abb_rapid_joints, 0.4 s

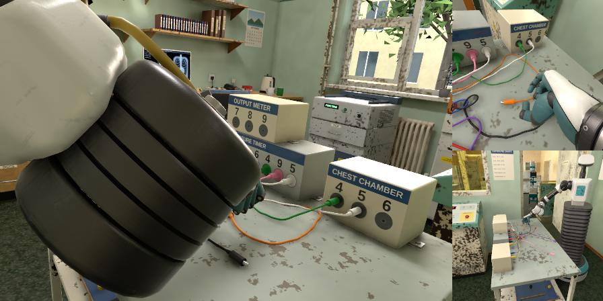R joints -16 49 105 7 -84 136, 352 -560 849, 43 -7 -90, -34 -94 -9, 11, tips 17 29 106, 18 65 108, 6 43 74, -10 40 66, -22 39 60. Torso joints 373. Base. Camera -186 -449 1109, 95 -16 -27, -14 -99 8
MoveAbsJ [-15.7,48.9,105.0,6.6,-84.1,135.6], vmax, fine, tool0;
g_MoveTo 10.9;
Set_thumb [17.0,28.5,106.5];
Set_index [17.9,65.5,108.0];
Set_middle [6.5,43.4,74.4];
Set_ring [-10.0,40.4,66.3];
Set_little [-21.7,38.7,59.8];
Set_torso [372.8];
Set_base [0.0,0.0,0.0];

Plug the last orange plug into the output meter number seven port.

MoveAbsJ [-19.2,47.3,103.3,-0.7,-73.1,128.2], vmax, fine, tool0;
g_MoveTo 11.1;
Set_thumb [16.6,28.7,106.4];
Set_index [17.4,65.6,108.0];
Set_middle [6.4,43.7,74.1];
Set_ring [-10.1,40.6,65.9];
Set_little [-21.4,38.7,59.9];
Set_base [-0.1,0.0,0.0];
